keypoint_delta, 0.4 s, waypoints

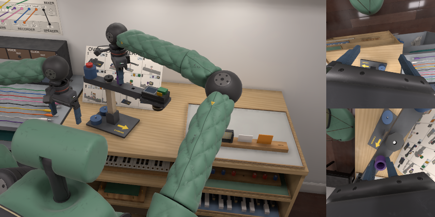R -177 693 1157, -1 100 0, -33 0 94, 29. L -362 729 935, 0 100 0, -89 0 45, 110. Base. Camera 966, 1 59 81, 100 -2 0

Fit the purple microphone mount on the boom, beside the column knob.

R500506500490500527509500473 L500500500500500500500500500 B500500500
